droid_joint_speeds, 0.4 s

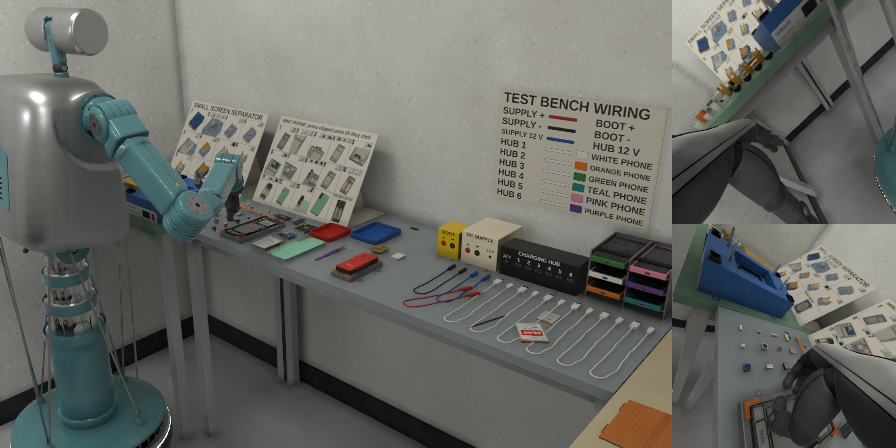R joints 10 49 -14 123 55 -67 -9, 407 -243 842, -1 0 -100, 73 69 0, 7, tips 17 31 107, 18 63 108, 6 43 74. L joints -66 -9 23 129 60 -29 -56, 80 305 720, 0 0 -100, -100 -1 0, 96, tips 15 12 123, 21 -106 124, 4 -106 125. Torso joints 296. Base. Camera -778 -1741 1543, 69 63 -36, 67 -74 -1

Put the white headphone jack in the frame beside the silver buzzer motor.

[0.07, -0.64, -0.26, 0.24, -1.41, -0.62, 1.32, 0.92, 0.000, 0.000, 0.000, 0.000, 0.000, 0.000, 0.000, 0.000, 0.000, 0.00, 0.00, 0.00, 0.00, 0.00, 0.00, 0.00, 0.00, 0.000, 0.000, 0.000, 0.000, 0.000, 0.000, 0.000, 0.000, 0.000, 0.000, 0.000, 0.000, 0.000]
